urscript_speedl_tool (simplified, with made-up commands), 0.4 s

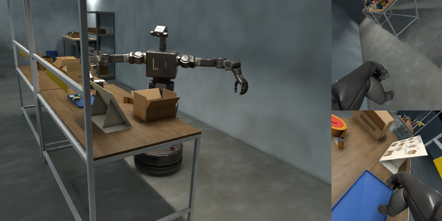R -613 563 2171, -11 99 1, 55 7 -83, 58, tips 15 10 125, 21 83 126, 4 84 126, -12 84 122, -27 86 109. L 599 511 2019, -4 100 6, -50 -7 86, 40, tips 15 -19 124, 21 -74 126, 4 -75 125, -13 -75 121, -27 -77 109. Base. Camera 1491, 2 32 95, 100 -5 0

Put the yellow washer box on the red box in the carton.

right: speedl(in_tool([-0.121, -0.188, 0.073, 0.03, -0.04, 0.00]), a=5)
right: rq_move(101)
right: set_thumb([0.000, 0.000, 0.000])
right: set_index([0.000, 0.000, 0.000])
right: set_middle([0.000, 0.000, 0.000])
right: set_ring([0.000, 0.000, 0.000])
right: set_little([0.000, 0.000, 0.000])
left: speedl(in_tool([0.000, 0.001, -0.001, 0.00, 0.00, 0.00]), a=5)
left: rq_move(148)
left: set_thumb([0.000, 0.000, 0.000])
left: set_index([0.000, 0.000, 0.000])
left: set_middle([0.000, 0.000, 0.000])
left: set_ring([0.000, 0.000, 0.000])
left: set_little([0.000, 0.000, 0.000])
set_base([0.000, 0.000, 0.000])
